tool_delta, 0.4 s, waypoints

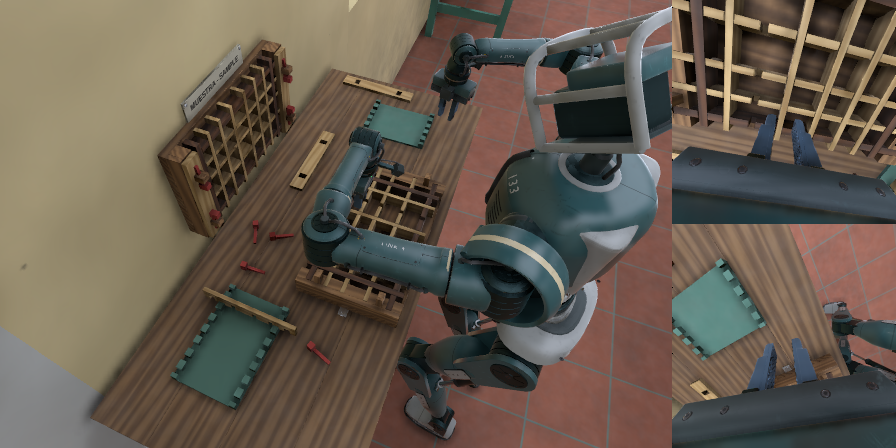R 333 867 1027, 0 100 0, 79 0 -62, 22. L 76 922 747, 0 100 1, -39 1 -92, 23. Base. Camera 1039, 1 81 59, 100 -1 0

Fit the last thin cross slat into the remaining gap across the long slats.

R500500500 L424636499499500501500 B500500500
